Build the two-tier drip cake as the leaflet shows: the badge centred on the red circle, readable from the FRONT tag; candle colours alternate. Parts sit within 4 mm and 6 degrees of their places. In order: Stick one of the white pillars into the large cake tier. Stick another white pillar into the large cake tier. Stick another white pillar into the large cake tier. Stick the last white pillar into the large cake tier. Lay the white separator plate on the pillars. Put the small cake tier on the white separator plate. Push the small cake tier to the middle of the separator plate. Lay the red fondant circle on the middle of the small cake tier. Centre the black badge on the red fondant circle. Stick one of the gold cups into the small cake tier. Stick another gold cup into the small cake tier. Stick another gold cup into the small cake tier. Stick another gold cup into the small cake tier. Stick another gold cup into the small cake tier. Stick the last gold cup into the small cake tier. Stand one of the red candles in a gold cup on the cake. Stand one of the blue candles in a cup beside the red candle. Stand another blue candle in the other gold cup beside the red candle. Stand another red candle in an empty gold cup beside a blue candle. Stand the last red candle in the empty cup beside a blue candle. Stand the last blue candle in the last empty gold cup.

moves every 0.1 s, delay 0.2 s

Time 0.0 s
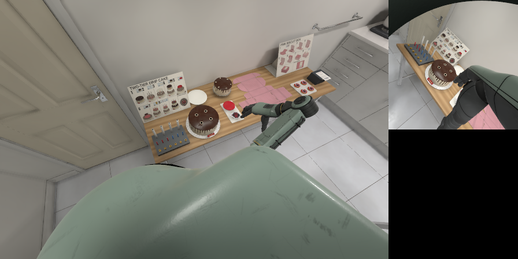C560 R582659355500600500431500572115t519487648i527625649m505626650r484626645e545633286 E456560

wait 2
Ri501500500m501500500r500488501
Ri502500500m502500500r500451492
Ri503500500m502500500r502429465
Rm502500500r503439437
Rr503470444
Rr501494468
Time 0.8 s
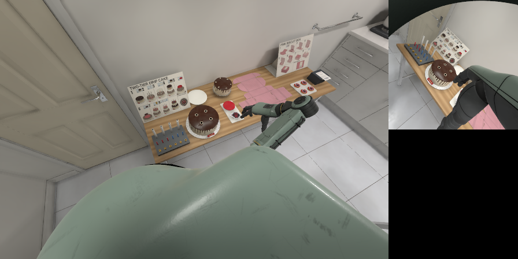C560 R582659355500600500431500572115t519487648i530625649m507626650r484564626e545633286 E456560

hold
Ri500499500
R496501501t500504501i500494501m500496500
R491502503501501500500t500507501i500491501m500493500
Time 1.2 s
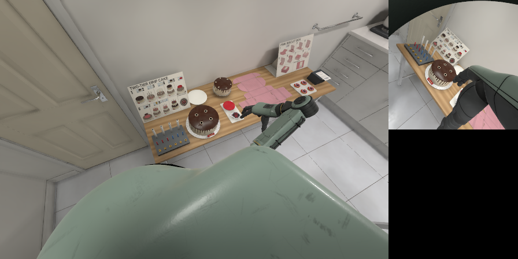C560 R582659355500600500431500572115t519487647i530625649m508626650r486548580e545633286 E456560

R480504506503501500500t500510501i500489500m500490500
R468507510505501499500t500510500i500489500m500489500
R459510513504501499500t500511500i501489500m500489500
R454510514503501500500t500511500i501490500m500489500
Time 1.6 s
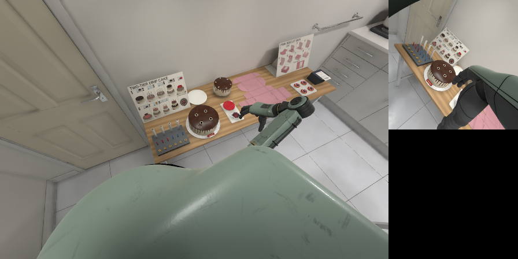C560 R576661357500600503432498573101t520496649i530613650m508617650r486548580e538638284 E456560

R453509514503500500500t500511500i500489500m500489500
R453509514502498500500t500511500i500489500m500489500
R452509513t500511500i500489500m500489500
R452509513500498501500t500510500i500489500m500489500
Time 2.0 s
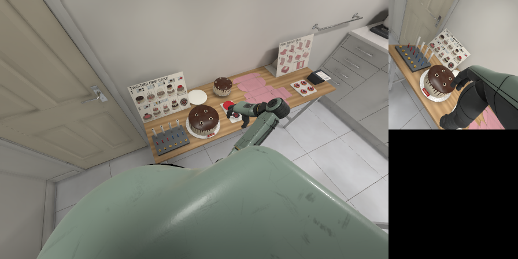C560 R556665364502600508432495573074t520509649i531600650m508603650r486548580e526645282 E456560

R452509513500497500500t500510500i500489500m500489500
R452509513500496500500t500509500i500489500m500489500
R452508513500497500500t500509500i500495500m500489500
R452508512499497500500t500509500i500496500m500495500
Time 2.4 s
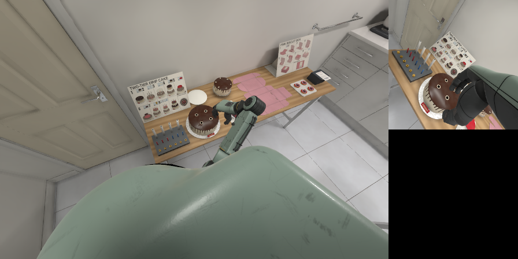C560 R535669370502600507429496571047t520521649i531586650m508590650r486548580e516649282 E456560

R452508512499496500500t500503500m500496500
R452509512500496500500t500504500
R451509512500497501500t500502499i500498499m500497499r500500499
R452510512499497500500t500507499i499496499m500496499r500500497
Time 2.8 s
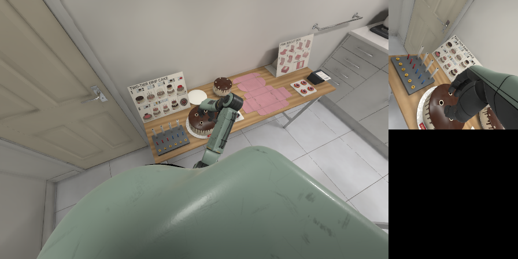C560 R513673375502600506426498567033t520529649i531581650m508582650r486548580e507650283 E456560

R452510512500497500500t500501500i499500500m501500500r501500500
R452511512500497500500i500502501r500500501
R453514511500497500500m500502501
R454515511500497500500
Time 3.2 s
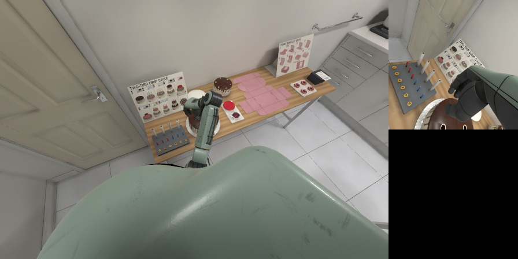C560 R491678381502600505423499563026t520533648i530579650m508579649r487548579e499650284 E456560

R460521509500497500500
R469527507
R481526504501499500500
R493519502
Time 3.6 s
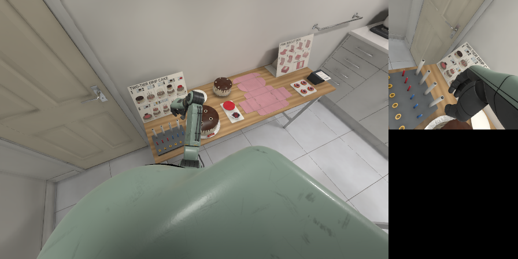C560 R473686385503600503420500560030t520532649i531581650m508581650r486549580e493650286 E456560

R500511500
hold
R501501500
R500500500
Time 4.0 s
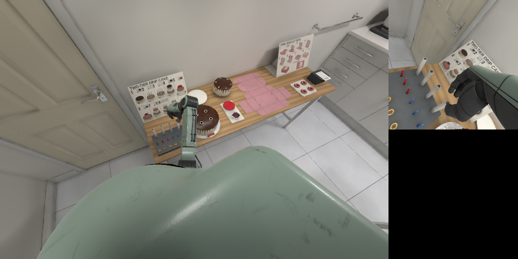C560 R469693386503600504419500559030t520532649i531581650m508581650r486549580e493650285 E456560

Rt500501500i500498500m500499500
R501502501t500504500i500495500m500495500
R502506502t500505500i500493500m500494500
R502513502t500505500i500493500m500494500
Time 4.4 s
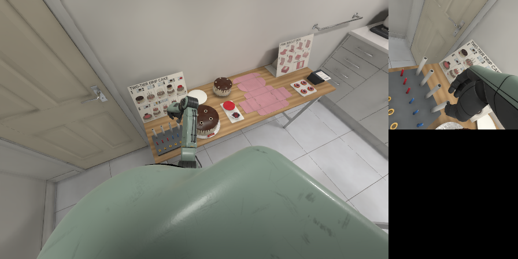C560 R470694386503600504419500559027t520533649i531579650m508579650r486549580e493650285 E456560

R502520502t500504500i500493500m500494500
R501520501t500504500i500493500m500494500
R501515500t500504500i500493499m500494499
R500508500t500504500i500493499m500494499
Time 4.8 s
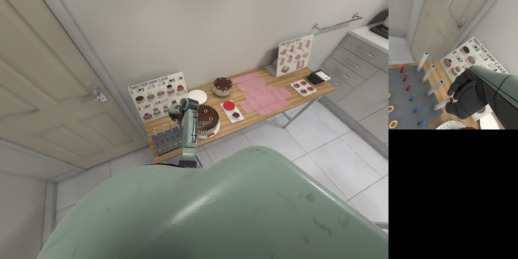C560 R470701387503600504419500559013t520538649i531570651m508571650r486549580e493650285 E456560

R500503500t500505500i500494500m500494500
Rt500503499i500499500m500499500r500500499
Rt500504498i499500499m500500499r500500497
Rr500500496
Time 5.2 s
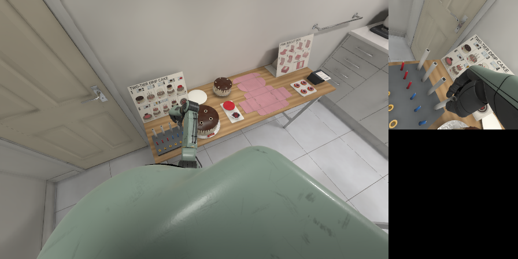C560 R470703387503600505419500559007t520540649i531565651m508567651r486549580e493650285 E456560

hold
Ri500498499r500500497
hold
R500498500r500501498
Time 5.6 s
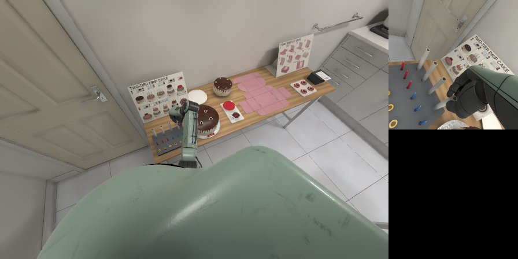C560 R470703387503600504419500559007t520541648i531567650m508568650r486549576e493650285 E456560

R500494500
R500487500
R500480500
R502470502500501500500
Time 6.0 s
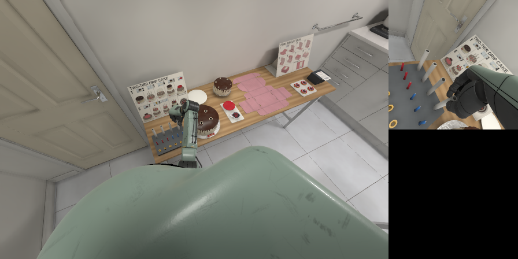C560 R470701387503600504419500559007t520541648i531566650m508568650r486549574e493650285 E456560

R506459506499502501500
R515456513499504501500
R526460522499508502500
R534469528499511502500
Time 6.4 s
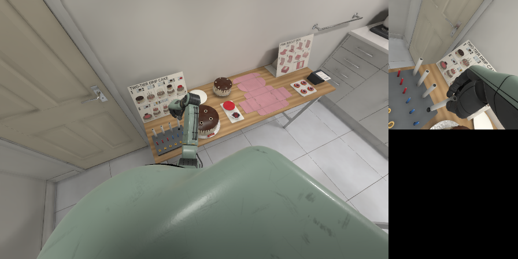C560 R474684390502600504422499562007t520541648i531566650m508568650r486550574e494648290 E456560

R539478532498512502500
R543488533498513501500
R545494532499514499500
R546498529500514498500
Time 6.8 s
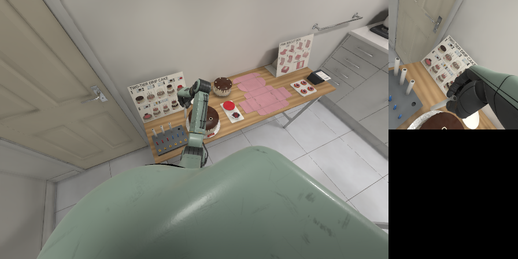C560 R490674403500600501434499575007t520541648i531566650m508568650r486550574e501640301 E456560

R547499527501514497500
R543500523502514497500
R536501519502512498500
R526501513502508498500
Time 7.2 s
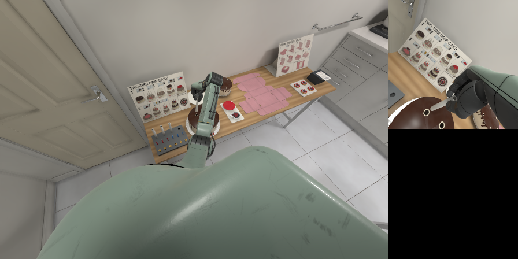C560 R510674415503600501452501588007t520541648i531566650m508568650r486550574e508633309 E456560

R516500508502505498500
R508500504
hold
R500500500
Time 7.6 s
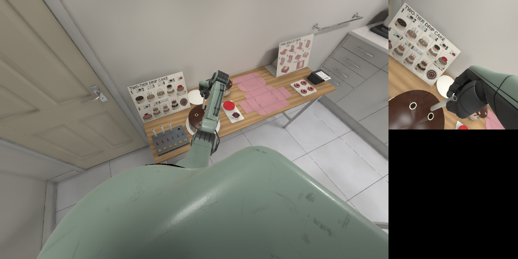C560 R519674420504600502460500591007t520541648i531566650m508568650r486550574e511630311 E456560

hold
hold
R502502498
R506505496
R509508494
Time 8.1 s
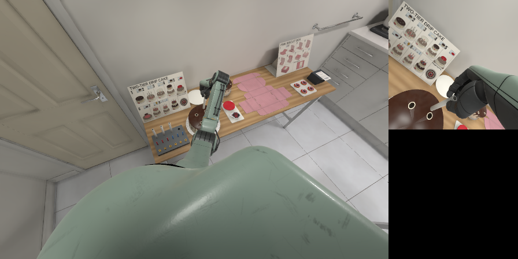C560 R520674419505600502459500591007t520541648i531566650m508568650r486550574e511631311 E456560

R510508493
R507507495t501503500i499499500m500498499r500500499
R503506498
R500506500
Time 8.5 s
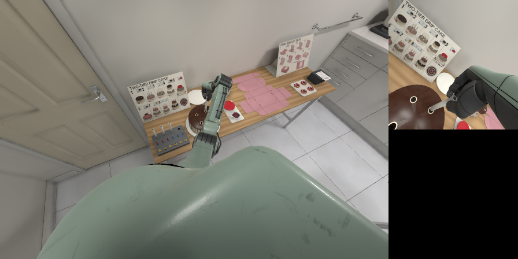C560 R523677417504600503459499591007t520541648i531566650m508568650r486550574e512632309 E456560

R499506500
R500507500
R500509499
R500509499
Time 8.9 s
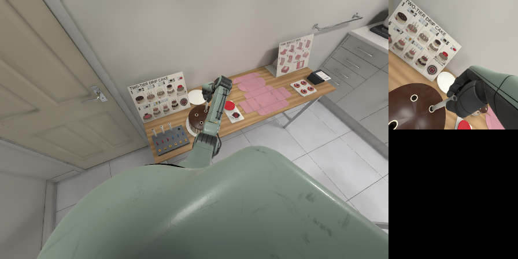C560 R523680417505600503459499591007t520541649i530566650m508568649r486550573e512632309 E456560

hold
hold
hold
R500496500
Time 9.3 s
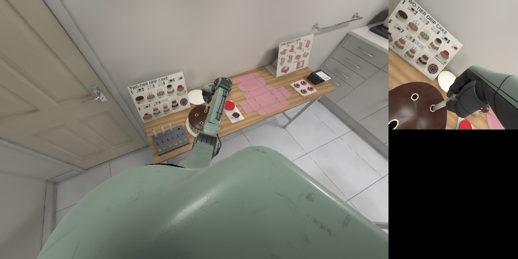C560 R523682417505600502459500591007t520541649i530566650m508568649r486550573e512633308 E456560

R499492501
R496488506
R493486510
R494489509
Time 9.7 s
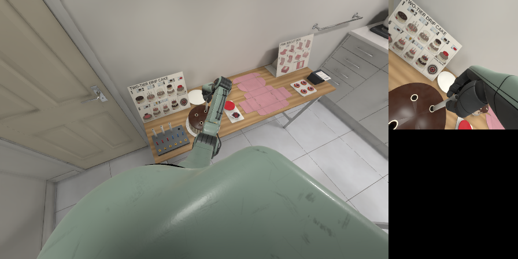C560 R523679418505600503459499591007t520541649i530566650m508568649r486549573e512632309 E456560

R495494507
R497497504
hold
hold
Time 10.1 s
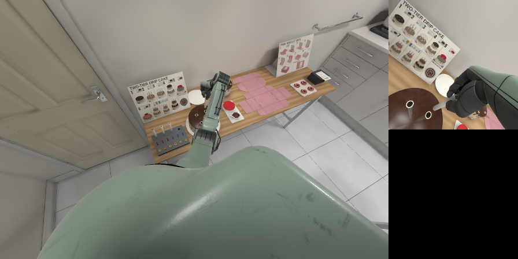C560 R521676421505600502459500591007t520541649i530566650m508568649r486550573e511629312 E456560

hold
R501504494
R503507489t499503499m500499500
R503509487
R503507488
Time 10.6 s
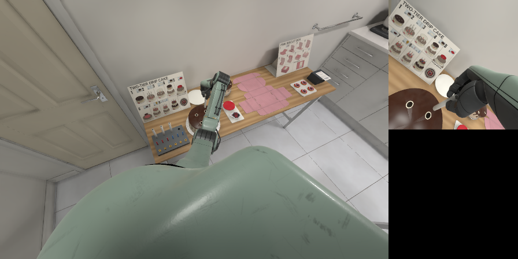C560 R521677419505600502459500591007t520541649i530566650m508568649r486550573e511631310 E456560

R502508492
R501506498
R500506500
R500506500
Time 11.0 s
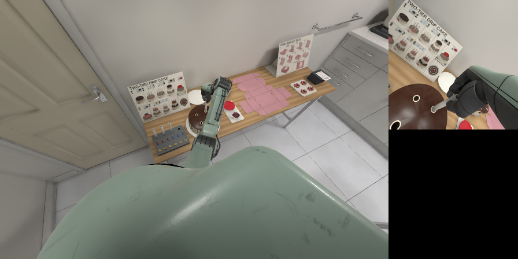C560 R522680416505600503459499591007t520541649i530566650m508569650r486550573e511634307 E456560

R500507499
R500508499
R500508499
hold
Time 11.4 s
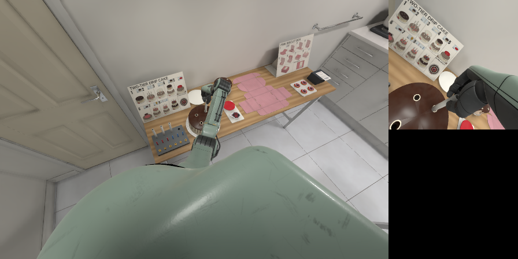C560 R522683416505600503459500591007t520541648i530566650m508569650r486550573e511634307 E456560

hold
R500500500
R500499500
R500496500
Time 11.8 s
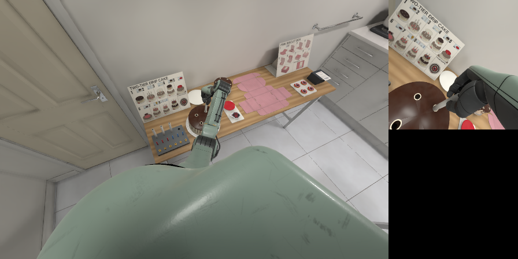C560 R522684415505600502459500591007t520541648i530566650m508569650r486550573e511634306 E456560

R501492500
R506488502
R512487503
R513490502
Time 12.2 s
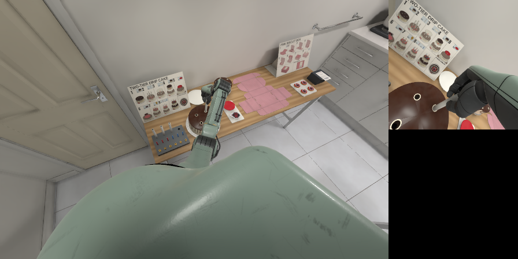C560 R523681416505600502459500591007t520541648i530566650m508569650r486550573e512634307 E456560

R509494501
R505498501
hold
hold
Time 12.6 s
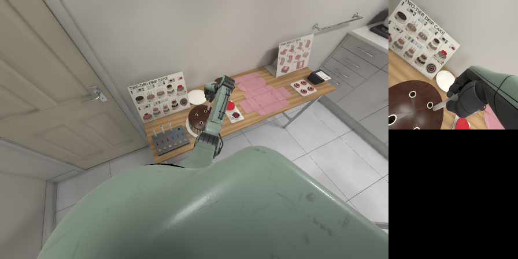C560 R527679416504600502459500591007t520541648i530566650m508569650r486550573e514632309 E456560

hold
R495503500
R490507500
R487508500
